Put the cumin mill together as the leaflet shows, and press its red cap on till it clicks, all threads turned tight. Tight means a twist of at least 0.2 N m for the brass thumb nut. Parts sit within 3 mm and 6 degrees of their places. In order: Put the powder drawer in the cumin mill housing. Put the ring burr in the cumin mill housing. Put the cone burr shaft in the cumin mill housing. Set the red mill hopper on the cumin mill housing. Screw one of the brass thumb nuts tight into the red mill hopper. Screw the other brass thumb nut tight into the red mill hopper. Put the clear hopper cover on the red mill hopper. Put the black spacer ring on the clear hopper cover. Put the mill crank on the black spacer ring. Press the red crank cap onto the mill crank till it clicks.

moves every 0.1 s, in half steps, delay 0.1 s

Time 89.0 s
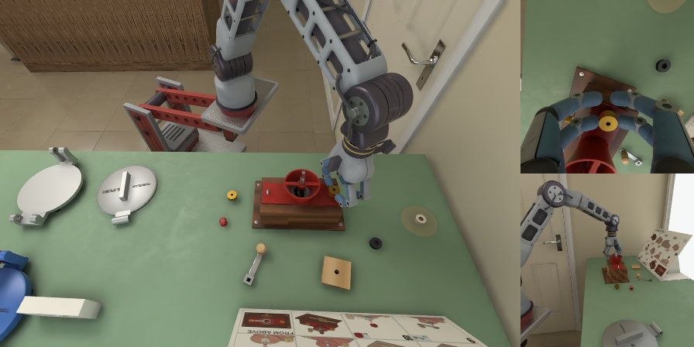C554 R545626328500600498534498406008t519488631i518512631m482521631r482480631e500533407

Rt500511491i500480485m500477486r500523486
R500498500500502500500t500511492i500483487m500476485r500524485
R500498497500510500500t500507497i500489493m500479488r500521488
R502498496500520500500t500502500i500494497m500484492r500516492
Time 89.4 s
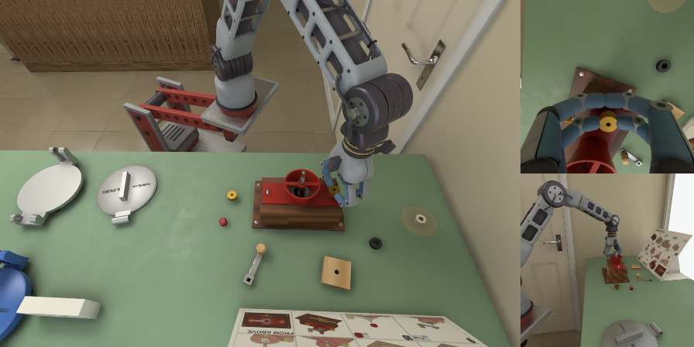C554 R545627328500600499533499406000t519492626i518504625m482519630r482483630e501533407

R500498494500536500500t500498502i500499500m500490496r500510496
R501498492500550500500t500494503i500506503m500497499r500504499
R499498490500560500500t500493502i500507503m500498499r500502499
R501500489499566498500t500497501i500503502m500495498r500505498
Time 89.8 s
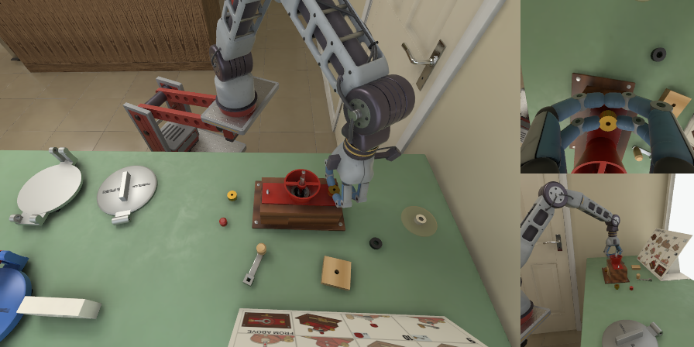C554 R545626327500600499505499400002t519488628i518506627m482519630r482482631e501534406

R499500490499568498500t500505497i500493496m500488494r500513493
R498500491499564498500t500511493i500484489m500480488r500521487
R496500493502556499500t500512493i500483488m500477486r500523485
R496500493502546499500t500506496i500490493m500479488r500520487
